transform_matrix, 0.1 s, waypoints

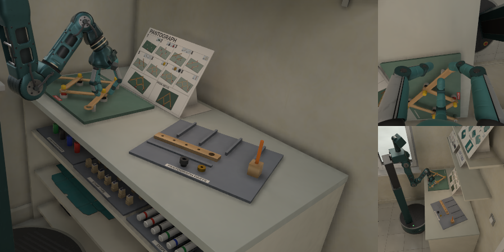R 350 -105 904, 1 1 -100, -54 84 0, 37, tips 0 -27 152, 23 13 152, -23 13 152. Base. Camera -629 -916 1393, 82 38 -43, 47 -88 12
matrix: -0.844 -0.537 0.013 0.350 -0.537 0.844 0.012 -0.105 -0.018 0.003 -1.000 0.904; gripper: 0.037; thumb: 0.000 -0.027 0.152; index: 0.023 0.013 0.152; middle: -0.023 0.013 0.152
base: 0.000 0.000 0.000

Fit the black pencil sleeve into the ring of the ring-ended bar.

matrix: -0.883 -0.469 0.010 0.327 -0.469 0.883 0.004 -0.207 -0.011 -0.001 -1.000 0.905; middle: -0.023 0.014 0.152
